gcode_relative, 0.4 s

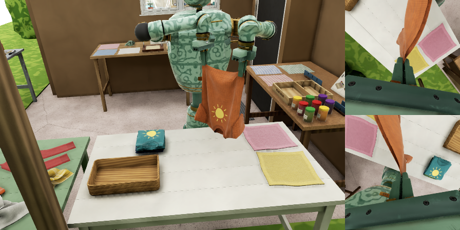R 345 -27 1305, 6 5 -100, 56 -83 -1, 2. L 544 108 1305, -6 -4 -100, -58 82 0, 3. Base. Camera 1668 -267 1736, -88 4 -48, 7 100 -5

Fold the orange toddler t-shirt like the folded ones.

T1 G91 G1 X0.0 Y0.0 Z0.0 A0.0 B0.0 C0.0 S0.0
T2 G91 G1 X0.0 Y0.0 Z0.0 A0.0 B0.0 C0.0 S0.0
